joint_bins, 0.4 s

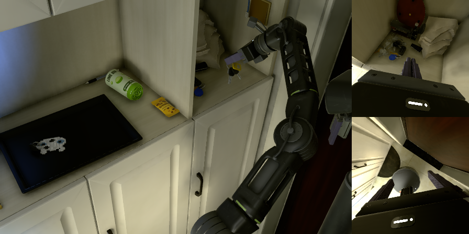R joints -90 20 -90 102 0 78 0, 434 -199 1148, 0 0 -100, 0 -100 0, 110. L joints -56 72 -101 52 27 77 47, 675 184 1249, 41 59 -70, 82 -57 0, 3. Torso joints 588. Camera -447 264 1985, 74 7 -67, 11 -99 2

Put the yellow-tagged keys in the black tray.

127 128 127 128 128 128 128 255 122 137 110 140 146 128 118 10 128
